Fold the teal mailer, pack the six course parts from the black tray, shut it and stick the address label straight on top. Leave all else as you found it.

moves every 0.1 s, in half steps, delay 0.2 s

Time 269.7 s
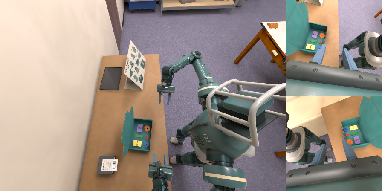C562 R527693339491570429401500513046e588675423 L517695259509569571599500487046e555674161

E631498
E638497
E630497
E608498
E573499
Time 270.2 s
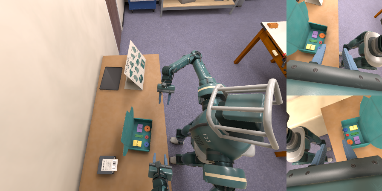C562 R527693339491570429401500513046e588675423 L517695259509569571599500487046e555674161

hold
hold
hold
hold
hold
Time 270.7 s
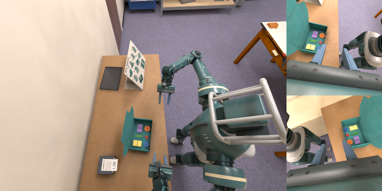C562 R527693339491570429401500513046e588675423 L517695259509569571599500487046e555674161

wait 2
R500504500 L500504500
R500516500e500516500 L500516500e500516500
R500532500e500534500 L500532500e500534500
R500546500e500544500 L500546500e500544500
R500554500e502544500 L500554500e502544500
R500552500e502546500 L500552500e502546500
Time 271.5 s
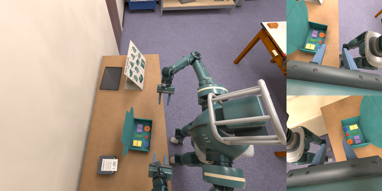C562 R527698339491570429401500513046e588681423 L517700259509569571599500487046e555680161

R500544500e502542500 L500544500e500542500
R500534500e500536500 L500534500e500536500
R500530500e500530500 L500530500e500532500
R500530500e500530500 L500530500e498530498
R500536500e500538500 L500536500e500536500
